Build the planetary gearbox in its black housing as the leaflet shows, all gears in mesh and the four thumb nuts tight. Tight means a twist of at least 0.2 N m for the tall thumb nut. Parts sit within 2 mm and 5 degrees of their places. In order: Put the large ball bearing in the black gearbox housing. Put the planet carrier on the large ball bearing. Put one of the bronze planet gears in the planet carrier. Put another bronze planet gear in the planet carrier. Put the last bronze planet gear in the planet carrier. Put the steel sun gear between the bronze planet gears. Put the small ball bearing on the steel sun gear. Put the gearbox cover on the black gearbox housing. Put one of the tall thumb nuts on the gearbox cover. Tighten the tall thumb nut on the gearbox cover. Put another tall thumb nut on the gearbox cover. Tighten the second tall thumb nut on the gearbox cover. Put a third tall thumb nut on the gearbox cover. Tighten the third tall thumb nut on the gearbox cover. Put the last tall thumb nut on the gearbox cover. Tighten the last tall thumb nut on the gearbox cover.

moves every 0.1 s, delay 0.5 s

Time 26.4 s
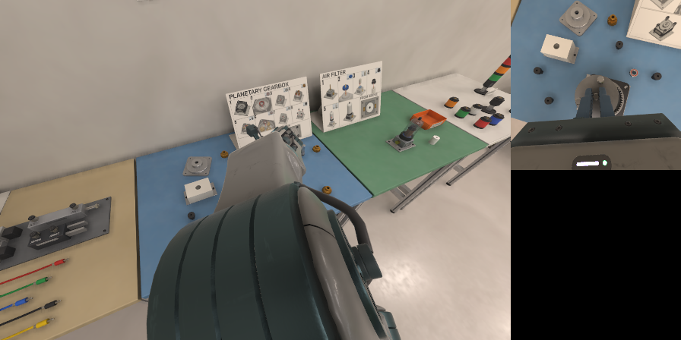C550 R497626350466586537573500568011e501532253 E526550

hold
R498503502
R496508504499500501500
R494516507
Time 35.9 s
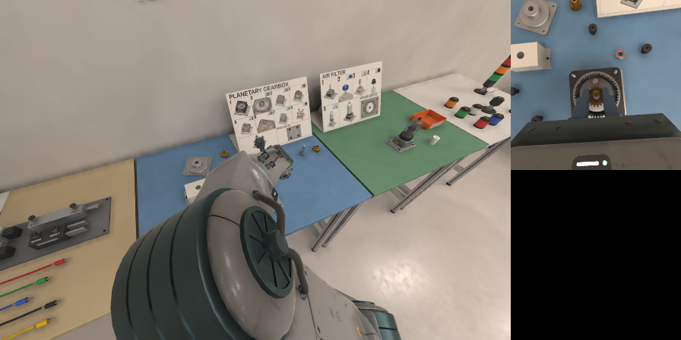C550 R500640352482588543592500539021e490539256 E526550

R494505511
R497507504
R500507500
R501508499
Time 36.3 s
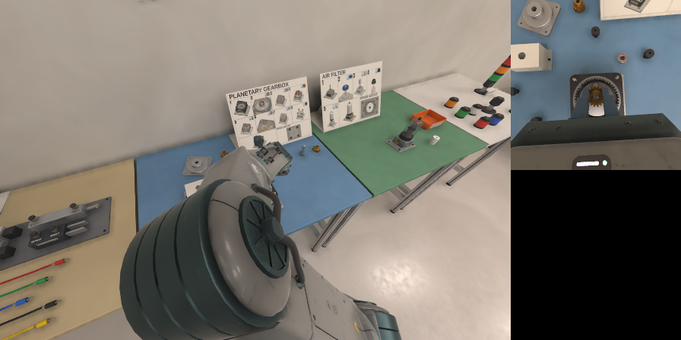C550 R499640355480588542590500543021e490540258 E526550

R501508499
R501508499500500500507
R501508498
R501510499
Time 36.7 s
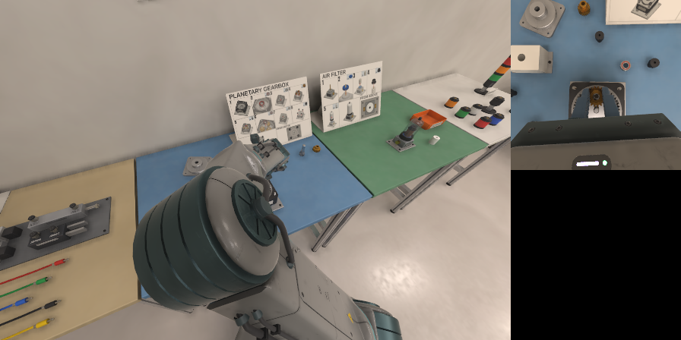C550 R496643359478588541588500548021e488543264 E526550

R500510500
R500512500
R500513501
hold
